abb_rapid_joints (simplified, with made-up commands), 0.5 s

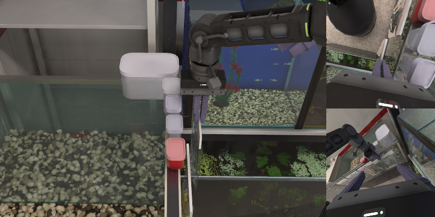R joints -14 -13 -21 128 35 48 118, 445 -128 175, 38 70 -60, 60 -68 -42, 110. L joints 119 -66 104 90 46 70 118, 547 86 4, 0 0 -100, 71 70 0, 5. Torso joints 470. Camera 93 670 663, 54 -53 -65, -70 -72 0
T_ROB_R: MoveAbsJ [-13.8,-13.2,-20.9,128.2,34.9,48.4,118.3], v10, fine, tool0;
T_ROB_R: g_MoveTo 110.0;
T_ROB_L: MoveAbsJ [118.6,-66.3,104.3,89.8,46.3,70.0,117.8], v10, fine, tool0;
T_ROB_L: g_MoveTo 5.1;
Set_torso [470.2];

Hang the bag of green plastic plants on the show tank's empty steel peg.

T_ROB_L: MoveAbsJ [119.2,-66.4,104.3,89.3,46.2,70.2,117.5], v10, fine, tool0;
T_ROB_L: g_MoveTo 0.0;
